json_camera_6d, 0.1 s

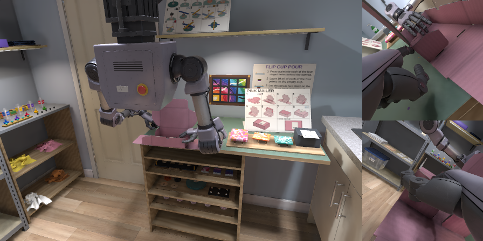R 35 152 1364, -37 87 32, -90 -42 9, 15, tips 72 74 84, 27 117 119, 5 91 125, -14 87 121, -40 101 104. L -198 76 1556, 19 94 28, -87 3 49, 2, tips 33 -77 90, 30 -143 96, 5 -44 74, -11 -40 66, -27 -37 60. Base. Camera 1448, -4 -93 -36
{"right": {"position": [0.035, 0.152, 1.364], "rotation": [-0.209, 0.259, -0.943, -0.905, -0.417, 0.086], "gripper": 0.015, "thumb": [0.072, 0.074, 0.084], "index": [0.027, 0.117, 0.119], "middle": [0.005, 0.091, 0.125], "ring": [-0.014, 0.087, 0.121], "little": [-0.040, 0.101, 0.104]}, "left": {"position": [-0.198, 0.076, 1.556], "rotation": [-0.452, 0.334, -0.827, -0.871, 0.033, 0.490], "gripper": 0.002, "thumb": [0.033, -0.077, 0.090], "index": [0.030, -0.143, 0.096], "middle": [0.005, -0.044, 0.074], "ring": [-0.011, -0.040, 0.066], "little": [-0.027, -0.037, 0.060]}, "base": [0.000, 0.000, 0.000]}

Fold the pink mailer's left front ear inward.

{"right": {"position": [0.033, 0.162, 1.364], "rotation": [-0.240, 0.216, -0.947, -0.876, -0.469, 0.115], "gripper": 0.016, "thumb": [0.077, 0.069, 0.086], "index": [0.027, 0.118, 0.119], "middle": [0.005, 0.084, 0.125], "ring": [-0.014, 0.087, 0.121], "little": [-0.039, 0.103, 0.103]}, "left": {"position": [-0.206, 0.075, 1.560], "rotation": [-0.454, 0.333, -0.827, -0.870, 0.035, 0.492], "gripper": 0.003, "thumb": [0.033, -0.077, 0.090], "index": [0.031, -0.146, 0.094], "middle": [0.005, -0.044, 0.074], "ring": [-0.011, -0.040, 0.066], "little": [-0.028, -0.037, 0.060]}, "base": [0.000, 0.000, 0.000]}
